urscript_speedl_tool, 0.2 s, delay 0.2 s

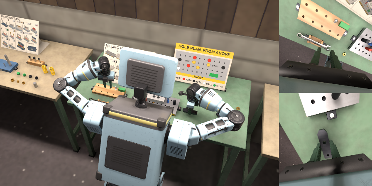R 300 1411 1141, -1 100 -1, 33 1 94, 28. L -268 1299 1293, 0 100 0, 99 0 -11, 30. Base. Camera 1468, -3 73 68, 100 4 0

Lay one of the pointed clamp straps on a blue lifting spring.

speedl(in_tool([0.180, 0.062, -0.132, 0.00, 0.00, 0.00]), a=5) # right
rq_move(255) # right
speedl(in_tool([0.000, 0.000, 0.000, 0.00, 0.00, 0.00]), a=5) # left
rq_move(186) # left
set_base([0.000, 0.000, 0.00])
